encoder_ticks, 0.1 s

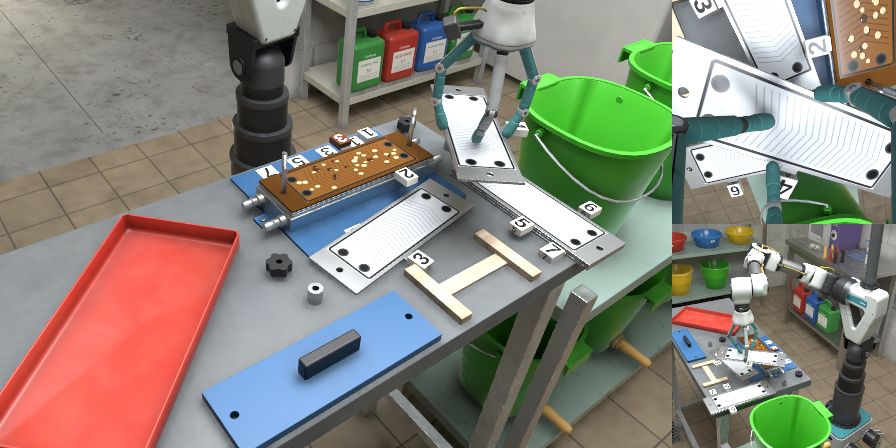R joints 121 33 -104 94 114 -88 -69, 616 -121 137, -5 4 -100, -61 79 6, 62, tips 0 -17 194, 46 12 199, -46 13 199. Torso joints 285. Base. Camera 987 -840 587, -51 58 -63, 72 69 7
3419,2420,865,3123,3349,1045,1267,62,0,-17,194,46,12,199,-46,13,199,285,0,0,2048

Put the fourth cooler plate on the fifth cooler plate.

3359,2286,895,2923,3327,1007,983,47,0,-16,193,10,6,193,-11,6,192,285,0,0,2048
